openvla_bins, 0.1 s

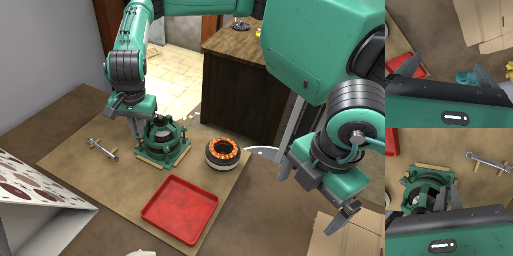R -151 11 746, -2 72 70, -98 -14 11, 9. L 207 132 492, -2 72 70, 46 62 -63, 110. Base. Camera 1446, 2 -72 -69

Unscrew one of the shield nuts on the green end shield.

128 128 128 128 129 129 40 128 128 128 128 128 128 255 128 128 128
